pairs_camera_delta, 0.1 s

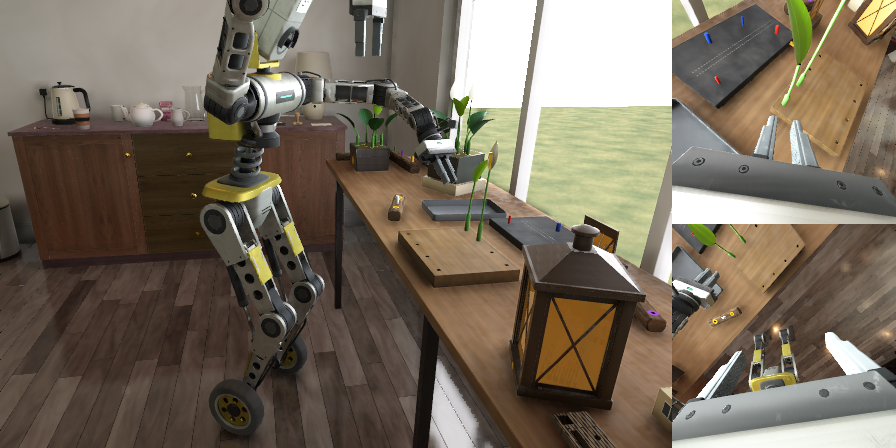R 76 -404 1104, -1 94 35, -37 32 -87, 110. L 326 -129 1363, 34 89 -29, -83 13 -55, 20. Base. Camera 1315, 1 -94 -35

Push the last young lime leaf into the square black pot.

R: position x=+0 y=+0 z=+0 | L: position x=+19 y=+21 z=-32 rotation rx=-0.6 ry=+0.5 rz=-0.2 | base forward=+0 left=+0 turn_left=+0.0
